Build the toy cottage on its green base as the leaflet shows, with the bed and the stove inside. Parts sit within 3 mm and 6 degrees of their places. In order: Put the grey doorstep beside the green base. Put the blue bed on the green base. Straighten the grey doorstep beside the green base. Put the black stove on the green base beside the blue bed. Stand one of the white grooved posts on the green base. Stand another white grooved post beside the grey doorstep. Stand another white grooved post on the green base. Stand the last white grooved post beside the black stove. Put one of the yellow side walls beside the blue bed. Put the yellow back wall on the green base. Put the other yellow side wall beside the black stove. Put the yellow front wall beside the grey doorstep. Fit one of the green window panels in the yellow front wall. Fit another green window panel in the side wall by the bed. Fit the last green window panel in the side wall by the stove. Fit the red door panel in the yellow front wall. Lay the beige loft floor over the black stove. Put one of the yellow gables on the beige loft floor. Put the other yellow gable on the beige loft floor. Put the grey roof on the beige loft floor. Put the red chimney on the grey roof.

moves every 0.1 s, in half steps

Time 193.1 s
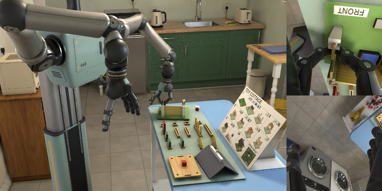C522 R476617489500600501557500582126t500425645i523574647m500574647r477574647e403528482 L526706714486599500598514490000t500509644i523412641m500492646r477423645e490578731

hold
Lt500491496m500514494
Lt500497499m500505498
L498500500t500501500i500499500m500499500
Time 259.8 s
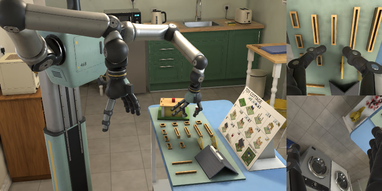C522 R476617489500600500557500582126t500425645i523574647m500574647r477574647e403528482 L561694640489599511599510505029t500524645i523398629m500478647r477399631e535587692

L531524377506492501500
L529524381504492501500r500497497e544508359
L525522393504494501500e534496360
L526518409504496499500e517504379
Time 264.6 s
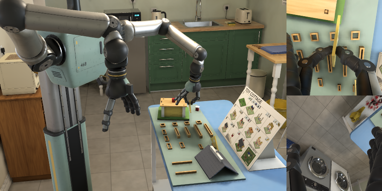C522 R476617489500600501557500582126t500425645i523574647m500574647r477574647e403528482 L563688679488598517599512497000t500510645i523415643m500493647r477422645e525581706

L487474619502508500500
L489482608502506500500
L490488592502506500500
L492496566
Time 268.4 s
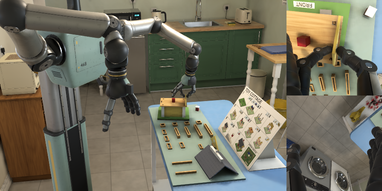C522 R476617489500600501557500582126t500425645i523574647m500574647r477574647e403528482 L561688704488598517599514492008t500514645i523414642m500488647r477418643e513581718

L497442495t500507500i500492494r500486492
L506460475i500487490m500496500r500487491
L514484448500498500500i500491493r500490492
L524504415500494500500
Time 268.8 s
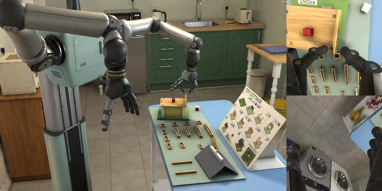C522 R475617489500600500557500582126t500425645i523574647m500574647r477574647e403528482 L562680698488598517599513492022t500521645i523405635m500481647r477403634e513580718

L529514393500492498500r500498498
L533518380500492498500i500496496e577500423
L531520381500492500500i500496497e577500413
L531522381500492500500r500496497e568504405
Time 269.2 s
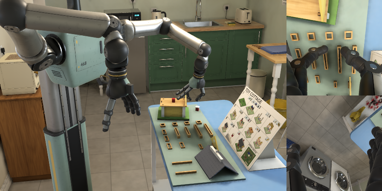C522 R476617489500600500557500582126t500425645i523574647m500574647r477574647e403528482 L570684674487598517599513498022t500521645i523400632m500481647r477405636e529580702

L531524381500492498500i500496497r500495496
L531526379498492498500i500498498e558506392
L531528379498492498500r500496496e551510384
L533524382500492498500r500496496e539518381
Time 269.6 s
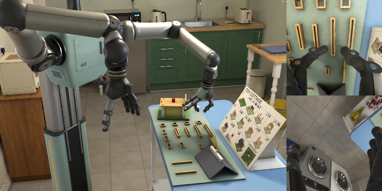C522 R476617489500600500557500582126t500425645i523574647m500574647r477574647e403528482 L578690648487598516599512505022t500521645i523398630m500481647r477401632e541582680

L531528381500492498500i500498498
L532530386500494498500
L529530391498494498500
L523528406498494498500
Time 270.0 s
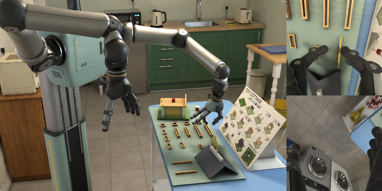C522 R476617489500600500557500582126t500425645i523574647m500574647r477574647e403528482 L585698623487598516599512510022t500521645i523399631m500481647r477402633e545589652

L517526428500494498500
L511522457
L503516482
L499508496
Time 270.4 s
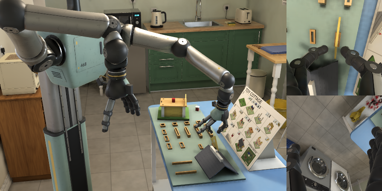C522 R476617488500600501557500582126t500425645i523574647m500574647r477574647e403528482 L588703611487598516599511513022t500521645i523399631m500481647r477402633e543595636

L498502502498500500500
hold
hold
hold
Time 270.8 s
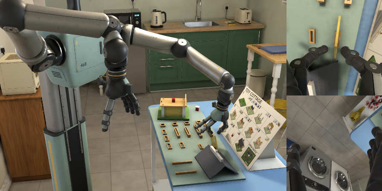C522 R476617489500600501557500582126t500425645i523574647m500574647r477574647e403528482 L588703611487598515599511513022t500521645i523399631m500481647r477402633e543596635

hold
L495496503
hold
L495498503
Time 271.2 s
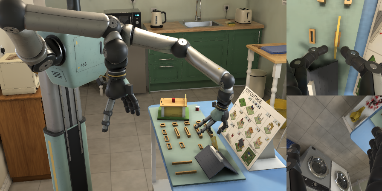C522 R476617489500600501557500582126t500425645i523574647m500574647r477574647e403528482 L588703611487598515599511513022t500521645i523399631m500481647r477402633e543596636

hold
hold
hold
L496514501t500496500i500498498m500504500
L496532501t500495500m500505500
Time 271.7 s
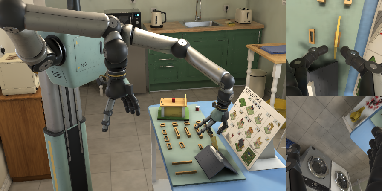C522 R476617489500600501557500582126t500425645i523574647m500574647r477574647e403528482 L588705612487598515599511513021t500520645i523399631m500481647r477402633e543597635

L496540501t500495500m500505500
L496538501t500495500m500505500
L498526502t500495500m500505500
L495512503t500495500m500505500
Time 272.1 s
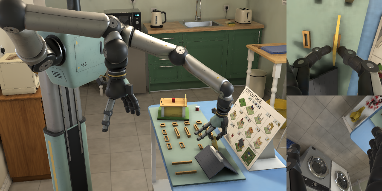C522 R476617489500600501557500582126t500425645i523574647m500574647r477574647e403528482 L589713611487598515599511513009t500515645i523400631m500487647r477402633e539604629

L495502503t500495500m500505500
Lt500495500m500506500
Lt500495500m500506500
Lt500497498i500498498m500505497r500496497
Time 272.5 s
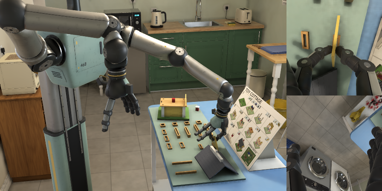C522 R476617489500600501557500582126t500425645i523574647m500574647r477574647e403528482 L589713612487598515599511513001t500511645i523400631m500491648r477402633e539605628

Lt500493496i500501500m500512493r500499499
Lt500489494i500504503m500519489r500503502
Lt500488494i500506505r500507505
Li500505504r500506505
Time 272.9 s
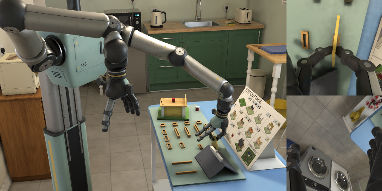C522 R476617489500600501557500582126t500425645i523574647m500574647r477574647e403528482 L589714612487598515599511513000t500510644i523406637m500493646r477403634e539605628

Li500504502r500507505
Li500503502r500507504
L493496503r500507504
Li500505503r500507504
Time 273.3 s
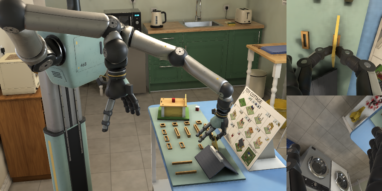C522 R476617489500600501557500582126t500425645i523574647m500574647r477574647e403528482 L588714612487598515599511513000t500510644i523410639m500492646r477412640e539604628

L493496503i500504503r500507504
hold
Li500502501r500506503
Li500498499r500505502
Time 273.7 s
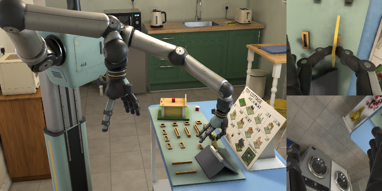C522 R476617489500600501557500582126t500425645i523574647m500574647r477574647e403528482 L588713612487598515599511513000t500510644i523414642m500492646r477419643e539604629

L493490503
L493476503i500500499
L490464513i500500499
L480456525i500501500
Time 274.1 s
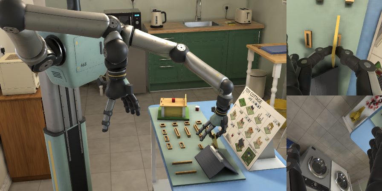C522 R476617488500600501557499582126t500425645i523574647m500574647r477574647e403528482 L588709612487598515599511513000t500510644i523414641m500492646r477422645e542600634

L464452549500502500500i500505502
L450450571500504500500i500507504
L440454586500506502500
L435456593500506502500i500505502e489460620
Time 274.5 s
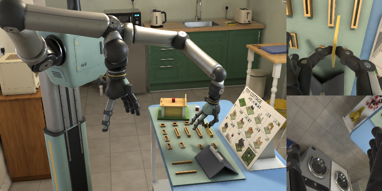C522 R476617489500600501557500582126t500425645i523574647m500574647r477574647e403528482 L578699626488598515599511510000t500510644i523419644m500492646r477422645e544590662

L432460595500506502500e475462618
L430464598500508502500e468470612
L430468596500508502500
L428468600500506502500
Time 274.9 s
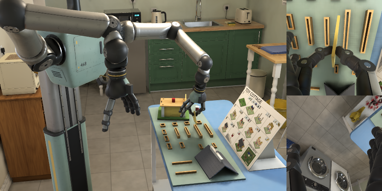C522 R476617489500600501557500582126t500425645i523574647m500574647r477574647e403528482 L564692647488598516599511504000t500510644i523422645m500492646r477422645e537583688

L430470600500506502500
L430474600500506502500
L429476602502506500500
L429478602502506500500
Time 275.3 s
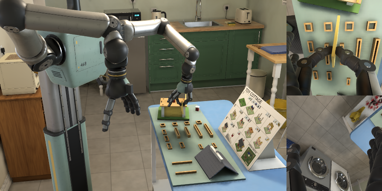C522 R476617489500600501557500582126t500425645i523574647m500574647r477574647e403528482 L549686669489598516599511500000t500510644i523422645m500492646r477422645e521581711

L429480602500506502500
L427484602500506502500
L430490598500506500500
Re502500500 L432494597500506500500e410464546
